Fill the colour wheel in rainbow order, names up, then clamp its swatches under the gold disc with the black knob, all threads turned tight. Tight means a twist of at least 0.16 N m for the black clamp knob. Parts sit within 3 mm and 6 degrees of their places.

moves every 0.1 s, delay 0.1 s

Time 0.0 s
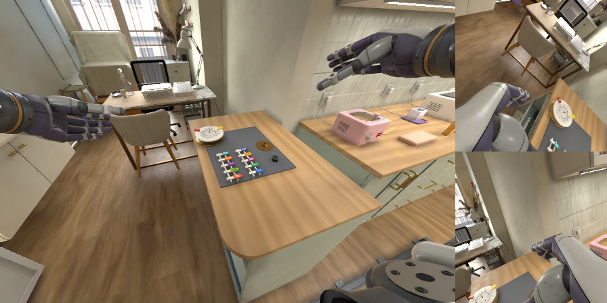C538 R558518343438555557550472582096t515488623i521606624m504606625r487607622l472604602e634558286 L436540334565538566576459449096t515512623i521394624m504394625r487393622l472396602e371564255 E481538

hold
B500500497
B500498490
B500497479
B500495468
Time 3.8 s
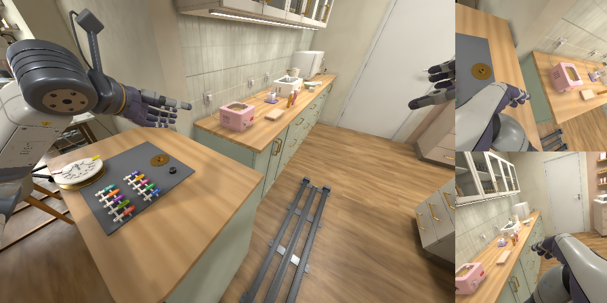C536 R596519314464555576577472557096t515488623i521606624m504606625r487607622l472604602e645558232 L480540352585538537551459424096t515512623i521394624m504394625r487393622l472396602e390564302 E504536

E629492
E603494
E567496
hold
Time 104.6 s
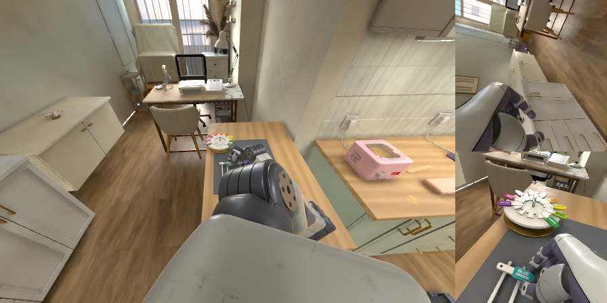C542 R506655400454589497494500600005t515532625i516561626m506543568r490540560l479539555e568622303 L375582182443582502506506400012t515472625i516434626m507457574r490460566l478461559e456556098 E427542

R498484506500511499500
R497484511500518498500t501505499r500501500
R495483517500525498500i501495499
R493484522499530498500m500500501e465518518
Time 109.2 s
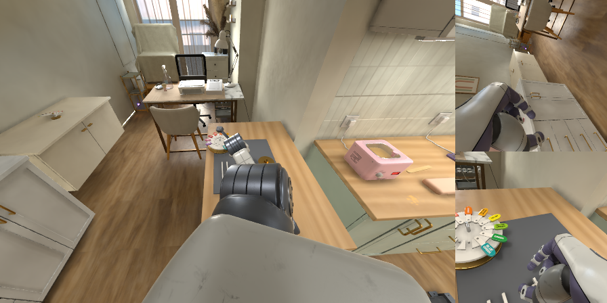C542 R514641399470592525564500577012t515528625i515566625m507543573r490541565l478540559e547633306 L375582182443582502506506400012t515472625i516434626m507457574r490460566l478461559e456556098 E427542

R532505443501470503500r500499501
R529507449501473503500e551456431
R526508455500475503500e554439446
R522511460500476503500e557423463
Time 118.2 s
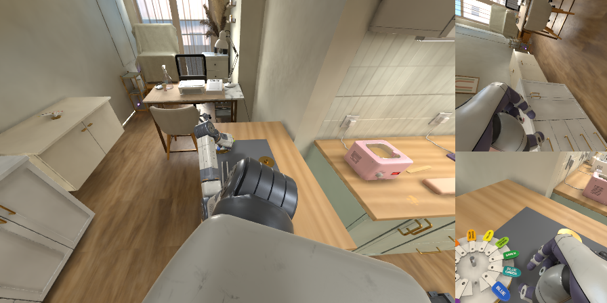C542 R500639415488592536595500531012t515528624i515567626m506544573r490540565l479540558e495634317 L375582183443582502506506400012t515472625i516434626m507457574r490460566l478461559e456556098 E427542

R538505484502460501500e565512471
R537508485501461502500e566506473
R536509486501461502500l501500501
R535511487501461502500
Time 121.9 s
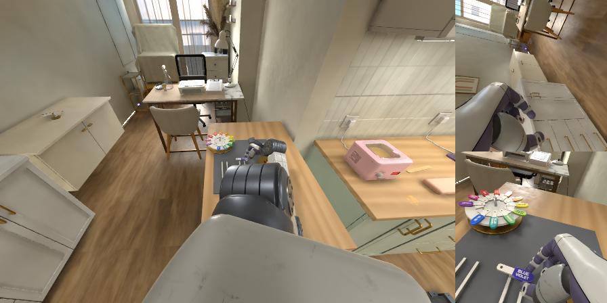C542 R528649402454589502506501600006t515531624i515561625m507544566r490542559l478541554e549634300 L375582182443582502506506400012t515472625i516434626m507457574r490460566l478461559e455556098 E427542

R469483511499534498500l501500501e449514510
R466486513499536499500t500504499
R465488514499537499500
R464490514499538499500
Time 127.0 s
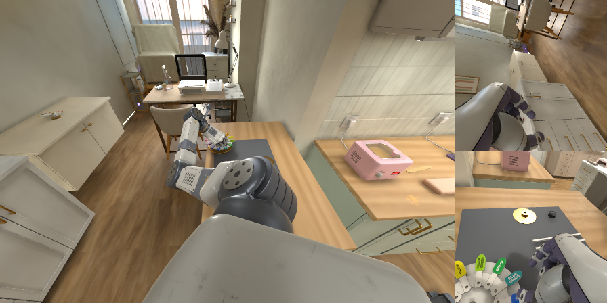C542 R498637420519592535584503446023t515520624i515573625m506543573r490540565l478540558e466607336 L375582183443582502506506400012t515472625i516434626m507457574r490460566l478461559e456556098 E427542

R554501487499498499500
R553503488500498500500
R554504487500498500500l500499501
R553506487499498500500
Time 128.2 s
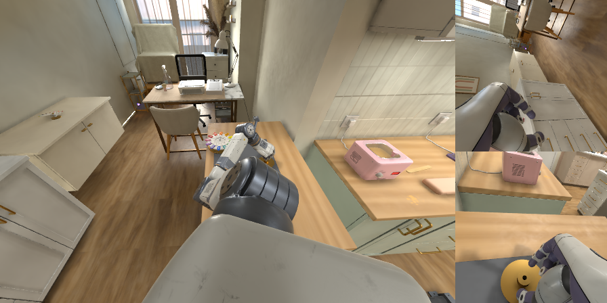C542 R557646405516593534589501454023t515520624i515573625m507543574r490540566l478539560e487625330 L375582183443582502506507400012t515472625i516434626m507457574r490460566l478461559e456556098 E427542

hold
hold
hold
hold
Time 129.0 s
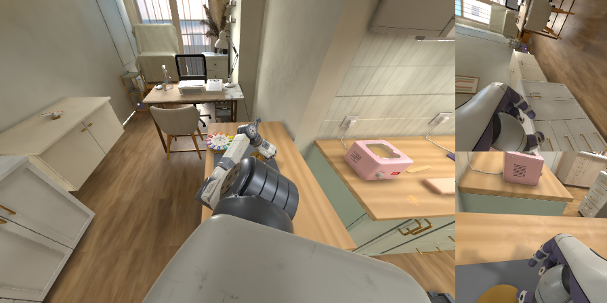C542 R558646406516593534589500455023t515520624i515573625m507543574r490540566l478539560e488625330 L375582182443582502506506400012t515472625i516434626m507457574r490460566l478461559e456556098 E427542

R478497521
R478505522500500499500
R484513516
R491514509
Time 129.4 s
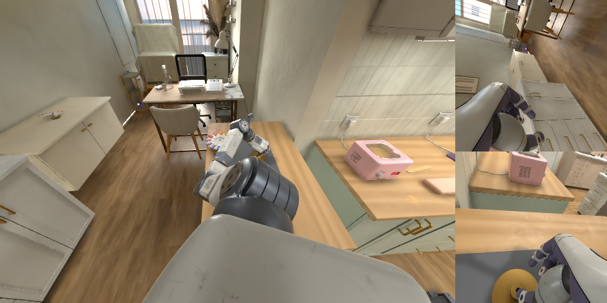C542 R550646414517593533589499455023t515520624i515573625m507543574r490540566l478539560e486622335 L375582182443582502506506400012t515472625i516434626m507457574r490460566l478461559e456556098 E427542

R497511503
hold
hold
hold
R500502500
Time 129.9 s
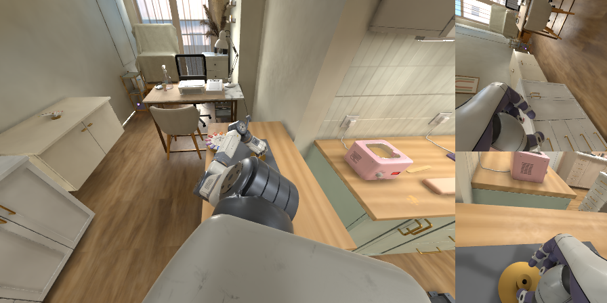C542 R548649415517593533589499455023t515520624i515573625m507543574r490540566l478539560e486622335 L375582183443582502506506400012t515472625i516434626m507457574r490460566l478461559e456556098 E427542

R500505500
R500508500
R500510500
R500510500
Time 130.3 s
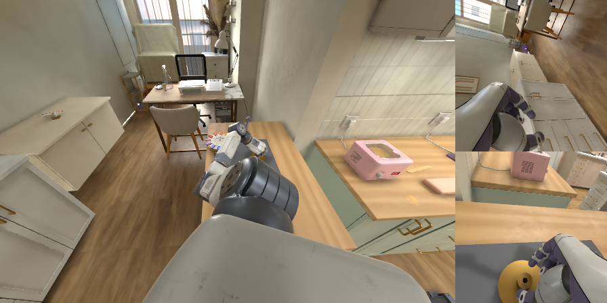C542 R548651415517593533589500455023t515520624i515573625m507543574r490540566l478539560e487622334 L375582183443582502506506400012t515472625i516434626m507457574r490460566l478461559e456556098 E427542

R500510500
R500507500
R500506500t500505500i500495500
hold
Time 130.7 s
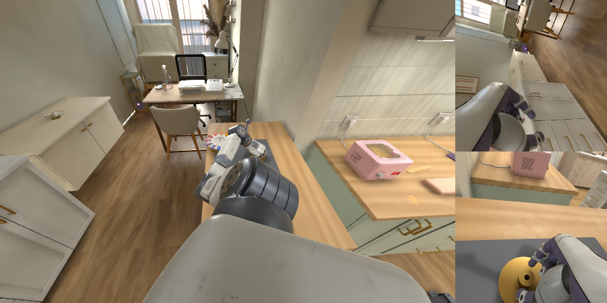C542 R548655415517593533589499455023t515520624i515573625m507543574r490540566l478539560e487623334 L375582182443582502506506400012t515472625i516434626m507457574r490460566l478461559e456556098 E427542

R500502500t500505500i500495500
R500501500t500505500i500495500
Rt500504500i500495500
Rt500504500i500495500
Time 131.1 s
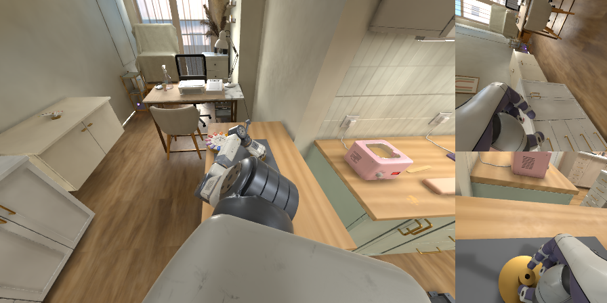C542 R548656415517593533589500455014t515526625i515567626m507543574r490540566l478539560e487623333 L375582182443582502506506400012t515472625i516434626m507457574r490460566l478461559e456556098 E427542

Rt500502499i500497499
Rt500508498i501492498m500500498r500500498l500500499
Rt501513496i502487496m500500497r500500497l501500497
Rt501515496i502486496m500500497
R499495501i502486496m500500497r500500497l501501497
R497488502500499500500m500500497r500500497l501501497
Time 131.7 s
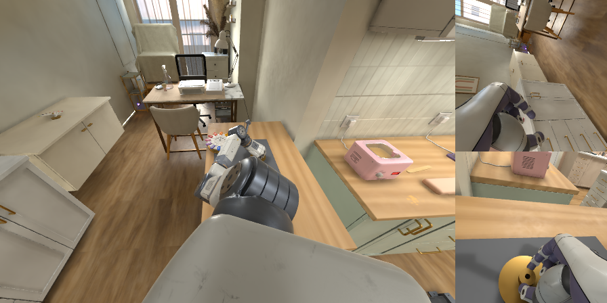C542 R548656415517593533589499455011t515528624i515565625m507543572r490540563l479539557e487623333 L375582182443582502506506400012t515472625i516434626m507457574r490460566l478461559e456556098 E427542

R490480505500497500500m500500497
R479477509500494500500m500500497r500500497l500500498
R468475514500492500500
R459476518500490500500m500500497r500501497l500500498
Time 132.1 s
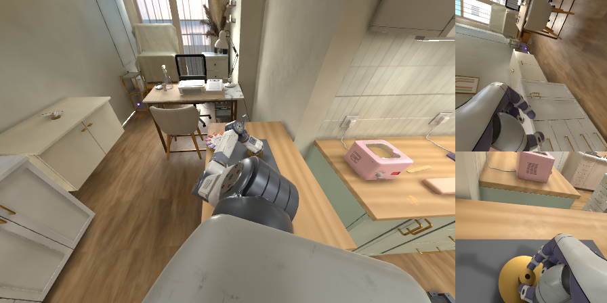C542 R543648418515593534592500460011t515528624i515565625m507543568r490540560l479540554e485621334 L375581182443582502506506400012t515472625i516434626m507457574r490460566l478461559e456556098 E427542

R455477520500489500500
R452478522500488500500m500500497r500501498l500501498
R451480522500488501500
R450482523500488501500
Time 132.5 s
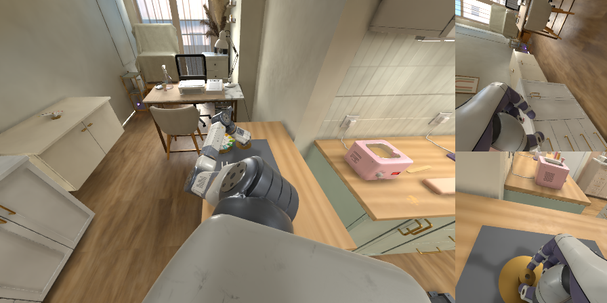C542 R524639426510593536597499475011t515528624i515565625m507543565r490541557l479540552e479616336 L375582182443582502506506400012t515472625i516434626m507457574r490460566l478461559e456556098 E427542

R450485523500488500500m500501498r499501499l500501499
R450488523500487500500
R454493521501487500500
R459498519501488501500
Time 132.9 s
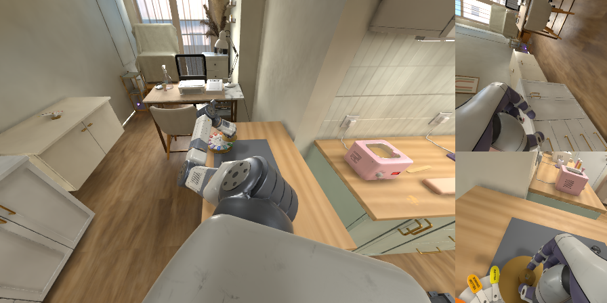C542 R504633436504593537600500492012t515528624i515565625m507544563r490542556l478541551e473610339 L375582182443582502506506400012t515472625i516434626m507457574r490460566l478461559e456556098 E427542

R468505514500490501500
R480511509500492500500
R490512504500494500500
R496507501
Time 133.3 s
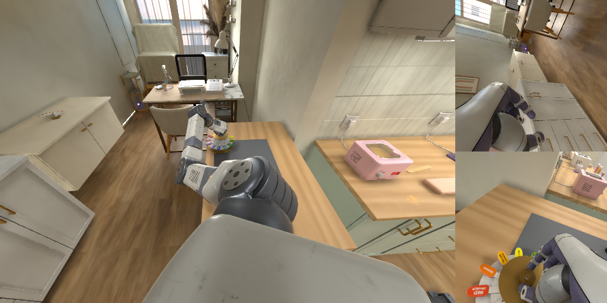C542 R492636441499593537600499505012t515528624i515565625m507544562r490542556l478541551e471607340 L375582183443582502506506400012t515472625i516434626m507457574r490460566l478461559e456556098 E427542

hold
hold
R500501500501501499500
R500502501501501497500
R500504501
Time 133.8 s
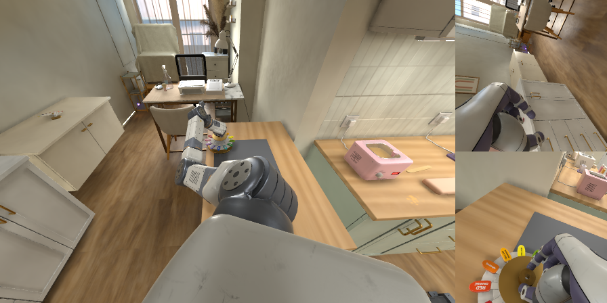C542 R491637441498593537600499506012t515528624i515565625m507544562r490542556l478541551e471608339 L375582183443582502506506400012t515472625i516434626m507457574r490460566l478461559e456556098 E427542

R500505501
R500507500
R500508500
R500509500
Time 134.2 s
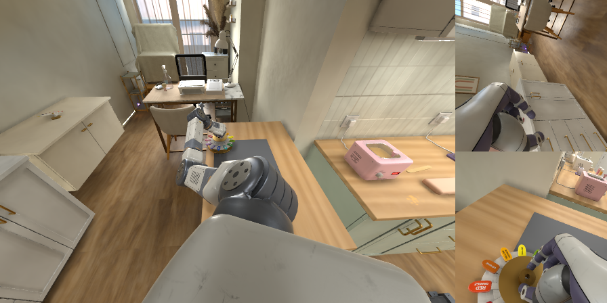C542 R492639441501593538600497505012t515528624i515565625m507544562r490542556l478541551e472609339 L375582182443582502506506400012t515472625i516434626m507457574r490460566l478461559e456556098 E427542

R500509500
R500509500
R500508500
R500506500
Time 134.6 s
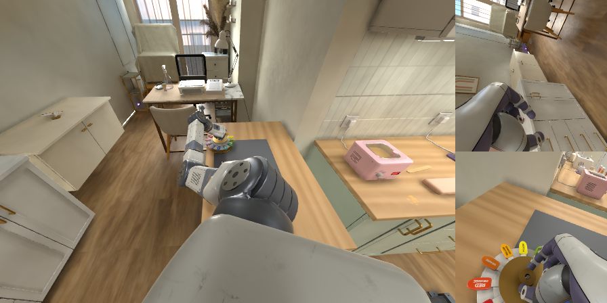C542 R492643442501593538600497505012t515528624i515565625m507544562r490542556l478541551e473610339 L375582182443582502506506400012t515472625i516434626m507457574r490460566l478461559e456556098 E427542

R500504500
hold
hold
hold
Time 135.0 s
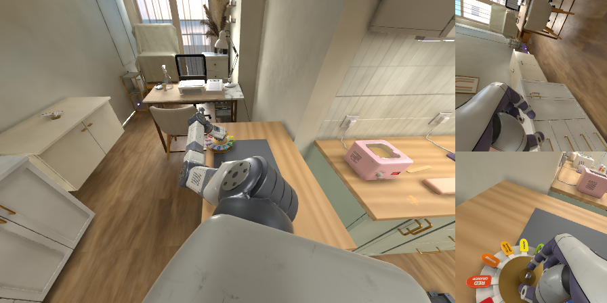C542 R491645442501593538600497505011t515528624i515565625m507544562r490542556l478541551e473610339 L375582182443582502506506400012t515472625i516434626m507457574r490460566l478461559e456556098 E427542

Rt501507498i501493498
Rt500499500i500499500
Rt500498500i500502500
Rt500496500i500504500
Rt500493500i500508500m500499503r500499502l500499501
Rm500499506r501497503l501497503
Rt500496500i500504500m499500507r500499506l501498505
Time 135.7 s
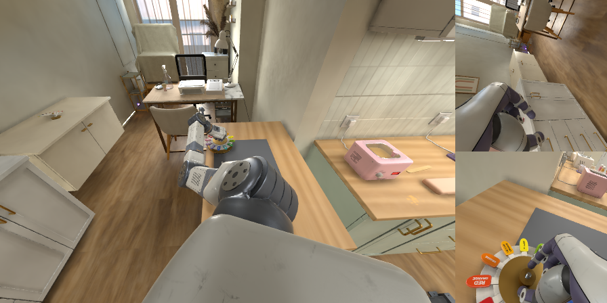C542 R491645442501593538600497505020t515522624i515571625m507544564r490541557l478541551e473610339 L375582182443582502506506400012t515472625i516434626m507457574r490460566l478461559e456556098 E427542

Rm499500506
R500498500m500500506r500500503
R500493500m500499504r500500502l500501503
R500488500m500500502r500500502l500500504
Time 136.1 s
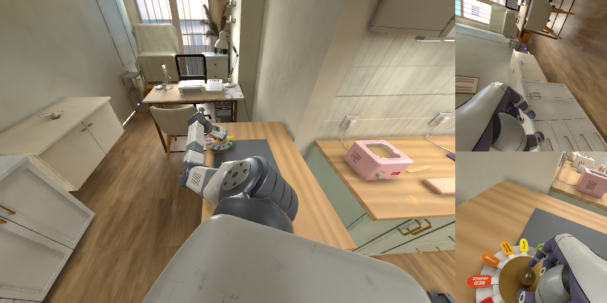C542 R491644442501593538600497505024t514520624i515574625m506543572r490540562l479539556e473610339 L375582182443582502506506400012t515472625i516434626m507457574r490460566l478461559e456556098 E427542

R500485499m500500501r500500502l500500502
R501487499r500500502l500500501
R500493500r500500502l501500501
hold
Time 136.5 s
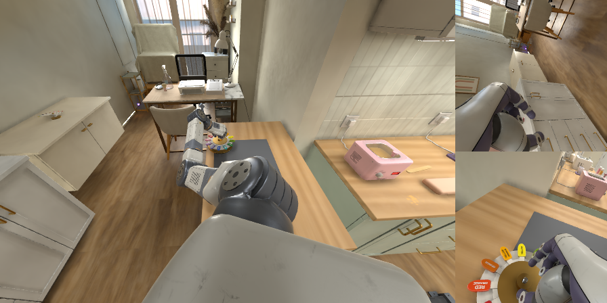C542 R492639441501593538600497505024t514520624i515574625m506543574r490540565l478539559e472609339 L375582183443582502506506400012t515472625i516434626m507457574r490460566l478461559e456556098 E427542

hold
hold
Ri500502500m500501501
Rt500493502i501510502m499501512
Rt500481502i502520501m498515535
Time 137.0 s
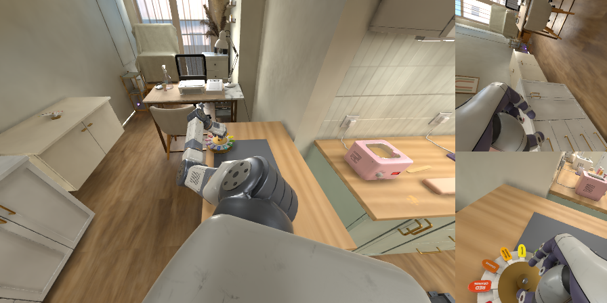C542 R491639441501593538600497505025t514519624i515575626m506543574r490540566l479539560e472609339 L375582183443582502506506400012t515472625i516434626m507457574r490460566l478461559e456556098 E427542

Rt501473500i505523500m497536547
Rt501476497i504521497m499557538
Ri507513497m502549517
Rt500493498m503530502
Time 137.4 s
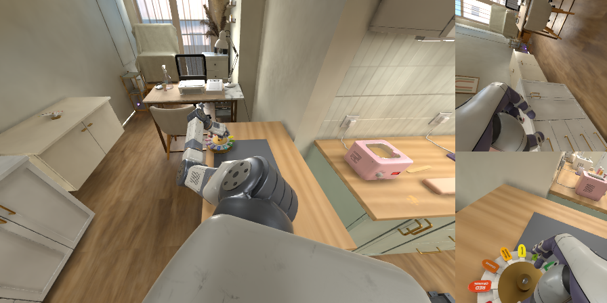C542 R491639441501593538600497505087t515492624i520602625m504587626r490540566l479539560e472609339 L375582182443582502506506400012t515472625i516434626m507457574r490460566l478461559e456556098 E427542

hold
Rm500504500
hold
hold
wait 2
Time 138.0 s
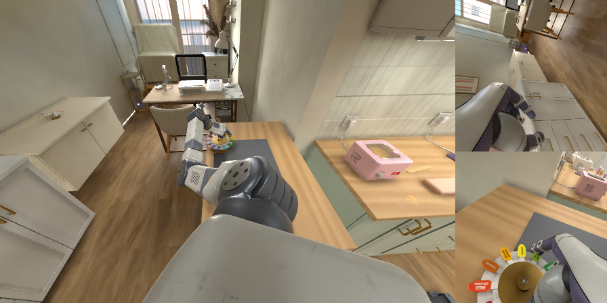C542 R491639441501593538600497505096t515488623i524602626m506606626r490540566l479539560e472609339 L375582182443582502506506400012t515472625i516434626m507457574r490460566l478461559e456556098 E427542

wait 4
R504494496499502500500t500516502i500492500m500489500
R509488491498504500500t500517502i500491500m500488500
R517486483496506500500t500515501i500491500m500489500
R524489476495507501500t500509499i500492499m500489499
R533491469494508501500t500510500i500490500m500489500
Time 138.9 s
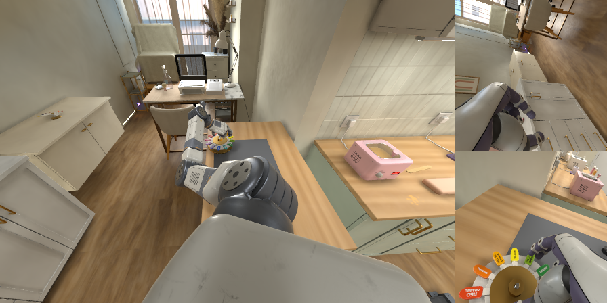C542 R495635438502594535600497501075t515504625i524593626m506595626r490540566l479539560e471609339 L375582182443582502506506400012t515472625i516434626m507457574r490460566l478461559e456556098 E427542

R537494464494508501500t500511500i500490500m500488500
R539496461493508500500t500505500i500489500m500489500
R540498460493508500500t500503500i500496500m500495500
R540500461494508501500t500502500i500496500m500496500
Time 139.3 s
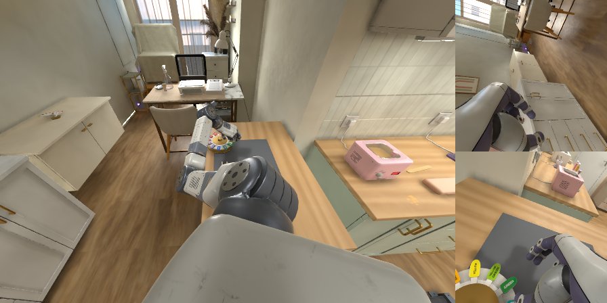C542 R509632424504596527600499490051t515515625i524581626m506581625r490540566l479539560e472613334 L375582182443582502506506400012t515472625i516434626m507457574r490460566l478461559e456556098 E427542

R540502461494508501500t500503500l500500499
R540503461494508501500t500502500
R540503460494509501500t500504499i500497499m500497499
R541504461494509502500t499500500i500499500m500499500e502504496
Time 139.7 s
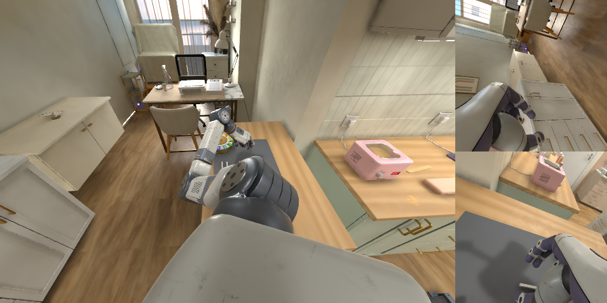C542 R525633407505598519598499479045t515517625i524577626m506577625r490540566l479539559e474618330 L375582183443582502506506400012t515472625i516434626m507457574r490460566l478461559e456556098 E427542

R540506461493508502500e498500498
R539508461493508502500t500498500i500501500l500500501e502502499
R538510462494509502500
R536512466494509502500
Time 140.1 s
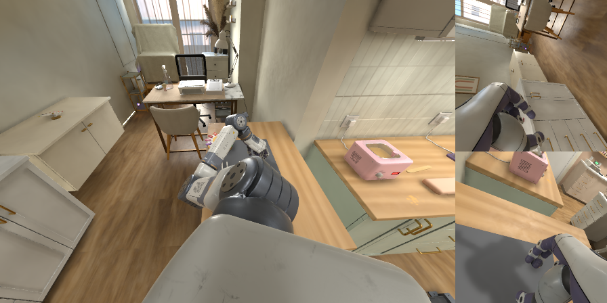C542 R541635391503599510595500468044t515517624i524576626m506576625r490540566l479539559e475620329 L375582183443582502506506400012t515472625i516434626m507457574r490460566l478461559e456556098 E427542

R531513471495508502500
R522515479495507502500
R515515486496506502500
R507510493
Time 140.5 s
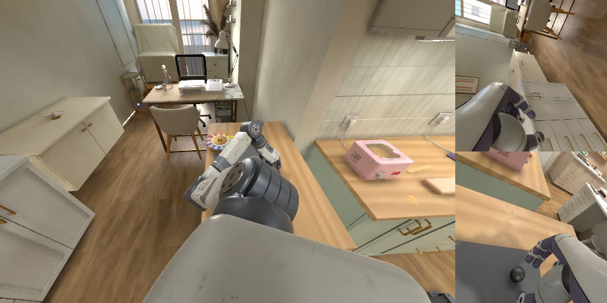C542 R554641378501600503591501458045t515517624i524576625m506576625r490540566l479539560e479622329 L375581182443582502506506400012t515472625i516434626m507457574r490460566l478461559e456556098 E427542

R502504498499501500500
hold
hold
hold
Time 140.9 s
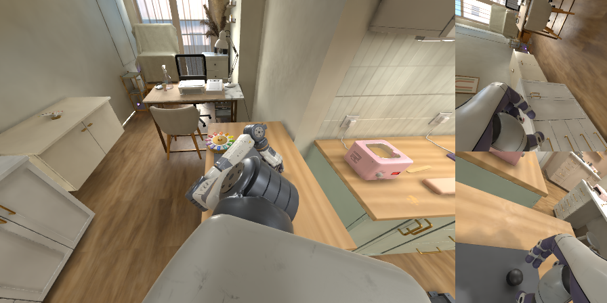C542 R556643377500600500589500455045t515517624i524576625m506576625r490540566l479539560e481623329 L375582182443582502506506400012t515472625i516434626m507457574r490460566l478461559e456556098 E427542

R500501500
R501503500
R502505499
R502506499
R502506499
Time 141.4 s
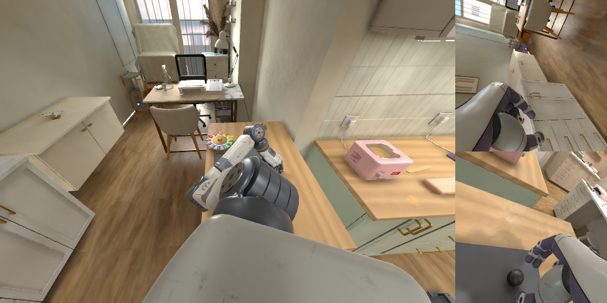C542 R556644376500600500589500455045t515517624i524576625m506576625r490540566l479539560e481623329 L375582182443582502506506400012t515472625i516434626m507457574r490460566l478461559e456556098 E427542

R501506499
R501506499
R502506499
R502506499
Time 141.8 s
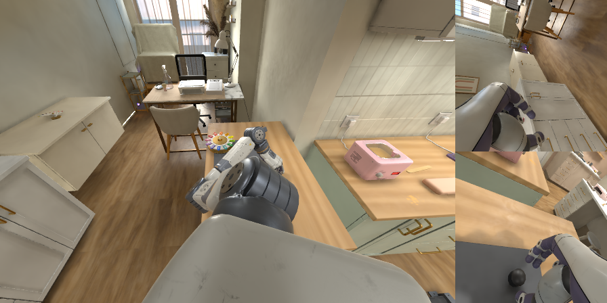C542 R557647376500600500589500455045t515517624i524576625m506576625r490540566l479539560e481624328 L375582182443582502506506400012t515472625i516434626m507457574r490460566l478461559e456556098 E427542

R502506499
R501506499
R501506499
R501506500
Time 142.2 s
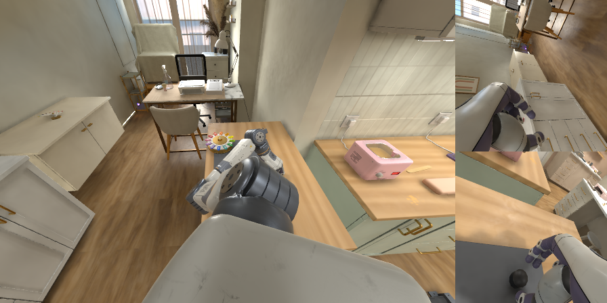C542 R557649376500600500589500455045t515517624i524576625m506576625r490540566l479539560e481624327 L375582183443582502506506400012t515472625i516434626m507457574r490460566l478461559e456556098 E427542

R502506500
R502506500
R501506499
R501506499
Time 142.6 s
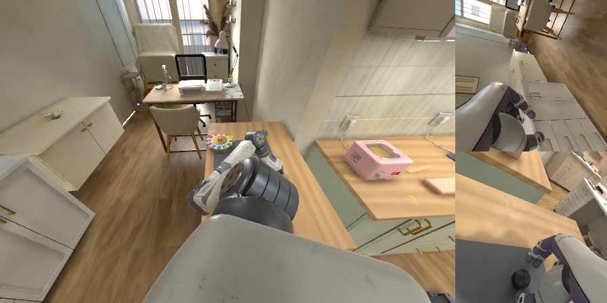C542 R558652376500600500589500455045t515517624i524576625m506576625r490540566l479539560e482625326 L375582183443582502506506400012t515472625i516434626m507457574r490460566l478461559e456556098 E427542

R500506499
R500506500
R500506500
R501506500
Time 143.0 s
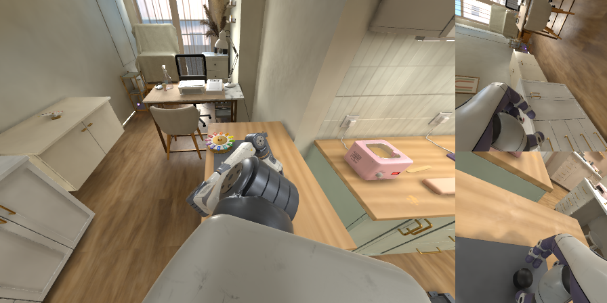C542 R558654375500600500589500455045t515517624i524576625m506576625r490540566l479539560e482625326 L375582183443582502506506400012t515472625i516434626m507457574r490460566l478461559e456556098 E427542

R500505500
hold
hold
hold
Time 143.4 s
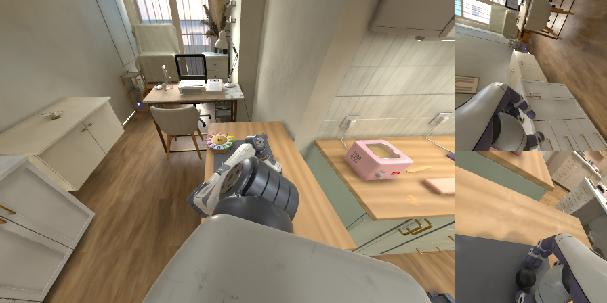C542 R558656375500600500589500455045t515517624i524576625m506576625r490540566l479539560e482626325 L375582182443582502506506400012t515472625i516434626m507457574r490460566l478461559e456556098 E427542

Rt500505500i500495500m500495500
hold
Rt500505500m500495500
Rt500504500i500496500m501495500
Rt500504500i500496500m501495500
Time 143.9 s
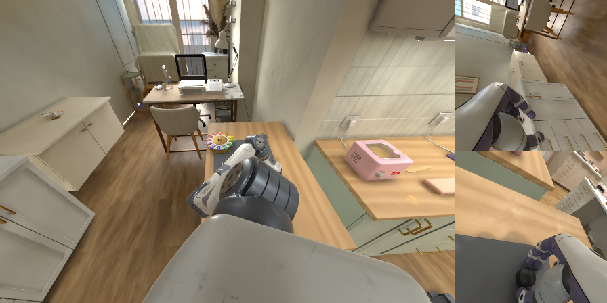C542 R558656375500600500589500455035t515521624i524572625m506571625r490540566l479539560e482626325 L375582182443582502506506400012t515472625i516434626m507457574r490460566l478461559e456556098 E427542

Ri500496500m500495500
Rt500504500i500496500m500495500
Rt500499500i500496500m500499500
Ri500495500
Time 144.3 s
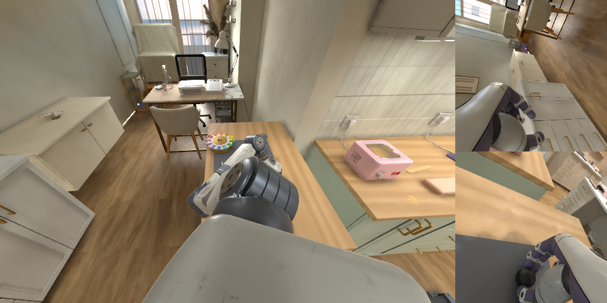C542 R558656375500600500589500455028t515524625i524567625m506566626r490540566l479539560e482626325 L375582183443582502506506400012t515472625i516434626m507457574r490460566l478461559e456556098 E427542

Rt500504499i500499500m500498499
Rt501510498i500499499m500495498r500500498l500500498
Rr500500497l501500497
Rt500507499m500497499
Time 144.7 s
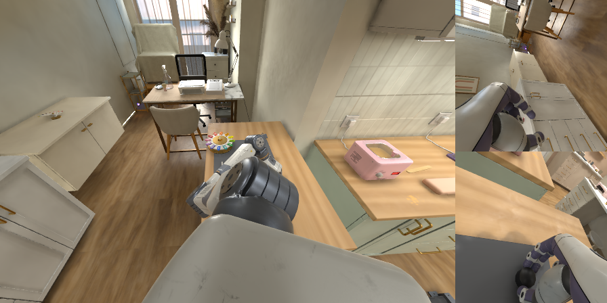C542 R558656375500600500589500455026t515524624i524566625m507566625r490540565l478539559e482626325 L375582182443582502506506400012t515472625i516434626m507457574r490460566l478461559e456556098 E427542

R499496501t500507499i499497500m499496499r500500497l501500497
R498488502t500508499m499495499r500500497
R496483505500496499500i499496499l500500498
R493484508500490499500t501509498r500500497l500500498
